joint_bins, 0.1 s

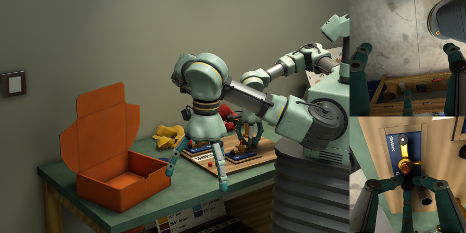R joints 97 49 -110 114 -118 89 -82, 448 -246 67, 0 0 -100, 51 -86 0, 23, tips 0 -18 145, 15 10 145, -20 11 146. L joints 113 20 62 105 18 128 91, 183 581 334, 0 0 -100, 0 -100 0, 142, tips 0 82 147, 71 -41 147, -71 -41 147. Torso joints 393. Base. Camera -419 1669 913, 50 -80 -33, -85 -53 0

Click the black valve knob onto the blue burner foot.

132 128 128 129 130 131 123 47 128 127 128 128 128 128 127 129 128 128 128 128 128 128 128 128 255 128 128 128 128 128 128 128 128 128 128 128 128 128
